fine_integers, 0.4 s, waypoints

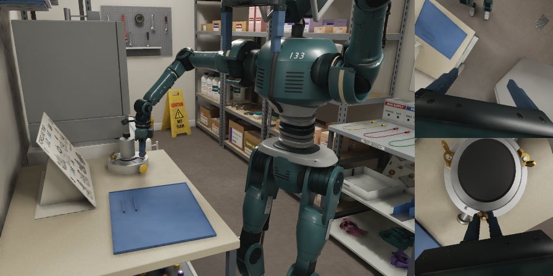R 284 -569 73, 5 -6 -100, -71 -70 0, 19. L 520 190 564, 0 0 -100, 0 100 0, 110. Base. Camera 1070 621 594, -67 -67 -31, -71 71 0
28354,-56938,7337,28675,-11978,1072,1869,51992,18983,56391,-11,31398,6,11000,0,0,0

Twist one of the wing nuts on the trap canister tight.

28337,-56913,7290,28540,-12141,1144,3371,52008,18982,56381,-8,31400,10,11000,-73,1,-6
